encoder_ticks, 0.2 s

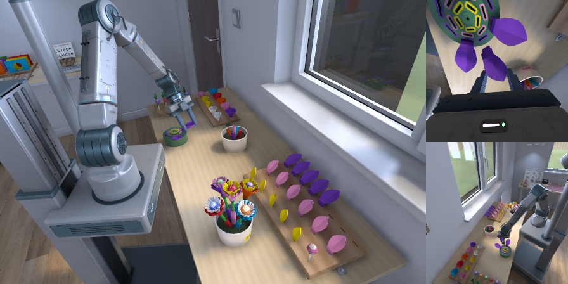R joints -92 37 -22 115 -16 38 138, 261 388 85, 34 -22 -92, 76 64 13, 45. Torso joints 519. Base. Camera 409 -601 704, -4 81 -59, 100 -1 -9
1006,2466,1799,3361,1863,2478,3618,45,519,0,0,2048

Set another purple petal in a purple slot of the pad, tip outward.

1006,2488,1803,3358,1869,2459,3625,44,519,0,0,2048
